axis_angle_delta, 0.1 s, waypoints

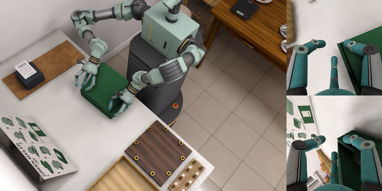R 563 -151 94, 75 19 -63, -63 49 -60, 47, tips 0 -32 147, 27 16 147, -27 16 147. L 540 95 89, 74 -4 -67, 8 -98 16, 49, tips 0 34 147, 27 -16 147, -27 -16 146. Base. Camera 1044 561 1489, -43 -26 -86, -68 73 11

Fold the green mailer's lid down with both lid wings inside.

right position: -0.2 -0.1 -0.1; rotation: 0.56 0.76 0.32 4.6; gripper: 4.7; thumb: 0.0 0.0 0.0; index: 0.0 0.0 0.0; middle: 0.0 0.0 0.0
left position: 0.6 -1.5 0.2; rotation: 0.37 0.48 -0.80 3.1; gripper: 4.4; thumb: 0.0 -0.8 -0.2; index: 0.0 0.0 -0.1; middle: 0.0 0.0 0.0
base: 0.0 0.0 0.0
